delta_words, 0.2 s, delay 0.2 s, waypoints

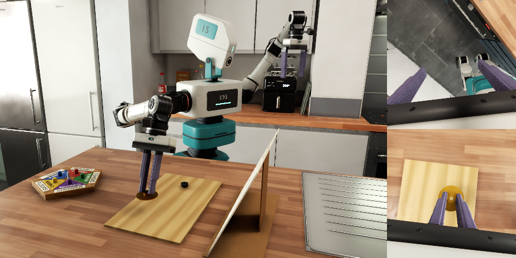R -142 406 832, -15 92 -35, -92 0 40, 21. L 477 112 1457, 0 100 0, -81 0 -59, 128. Base. Camera 488, 0 25 97, 100 0 0

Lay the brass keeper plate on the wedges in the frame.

R left 55 up 1 away 32 cw 2 close 21 L up 1 away 1 tipaway 0 B500500500
